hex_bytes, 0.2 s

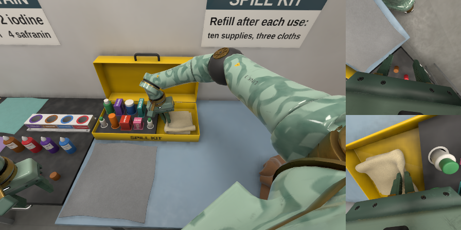R -27 536 485, 26 97 -2, -97 26 3, 8. L -378 456 135, -1 100 1, -82 0 -57, 54. Base. Head -34 46. Camera 568, 0 72 70, 100 0 0

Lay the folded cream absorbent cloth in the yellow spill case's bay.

7FF8137F68037FE7F2D08800800800800800800823800800800800800
